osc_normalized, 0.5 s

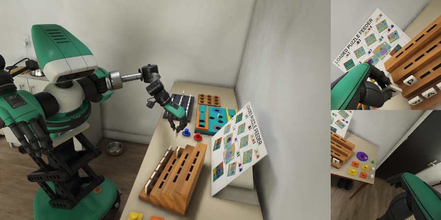R 438 -348 366, 0 0 -100, 100 0 0, 96, tips 15 -12 123, 21 106 124, 4 106 125, -13 107 122, -28 104 102. L 600 200 169, 5 10 -99, -98 -19 -7, 3, tips 15 -37 124, 24 -54 126, 6 -56 125, -10 -43 56, -22 -42 51. Base. Camera 972 -601 755, -42 77 -48, 86 51 7

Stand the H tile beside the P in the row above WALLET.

[0.000, 0.000, 0.000, 0.000, 0.000, 0.000, -1.00, 0.000, 0.000, 0.000, 0.000, 0.000, 0.000, 0.000, 0.000, 0.000, 0.000, 0.000, 0.000, 0.000, 0.000, 0.000, 0.262, -0.474, -0.184, -0.002, 0.002, -0.017, 1.00, 0.000, 0.000, 0.000, 0.000, 0.000, 0.000, 0.000, 0.000, 0.000, 0.000, 0.000, 0.000, 0.000, 0.000, 0.000, 0.000, 0.000, 0.000]
